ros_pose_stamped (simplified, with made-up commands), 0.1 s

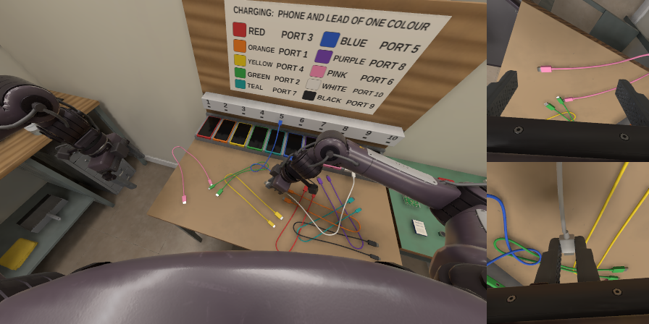R 417 -104 73, 18 34 -92, -88 48 0, 15. L 415 359 178, 3 -25 -97, 99 13 0, 110. Base. Head 0 55. Camera 127 1 638, 57 0 -82, 0 -100 0
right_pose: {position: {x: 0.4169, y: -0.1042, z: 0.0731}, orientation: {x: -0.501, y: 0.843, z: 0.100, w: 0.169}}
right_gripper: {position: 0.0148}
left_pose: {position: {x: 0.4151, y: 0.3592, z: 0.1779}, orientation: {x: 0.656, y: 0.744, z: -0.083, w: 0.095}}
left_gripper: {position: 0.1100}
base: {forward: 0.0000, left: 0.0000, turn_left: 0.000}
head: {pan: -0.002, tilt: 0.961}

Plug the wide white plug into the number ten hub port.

right_pose: {position: {x: 0.4278, y: -0.1621, z: 0.0849}, orientation: {x: -0.420, y: 0.886, z: 0.084, w: 0.177}}
right_gripper: {position: 0.0001}
left_pose: {position: {x: 0.4151, y: 0.3592, z: 0.1778}, orientation: {x: 0.656, y: 0.744, z: -0.083, w: 0.094}}
base: {forward: 0.0002, left: -0.0001, turn_left: 0.001}
